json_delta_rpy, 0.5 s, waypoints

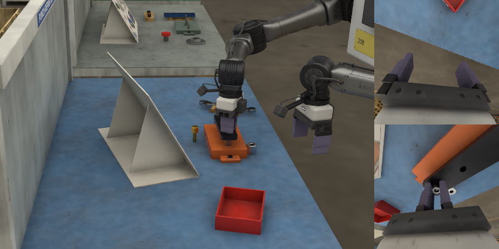R 570 23 90, 0 0 -100, -66 -75 0, 16. L 491 369 191, 0 0 -100, 0 -100 0, 94. Base. Camera 1174 1531 787, -27 -88 -39, -96 29 2

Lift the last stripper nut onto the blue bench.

{"right": {"position": {"x": 0.0, "y": 0.0, "z": 1.0}, "rotation": {"roll": 0.0, "pitch": -0.1, "yaw": 62.4}, "grip": 0.00}, "left": {"position": {"x": -0.1, "y": 0.1, "z": 0.0}}, "base": {"forward": 0.0, "left": 0.1, "turn_left": 0.0}}
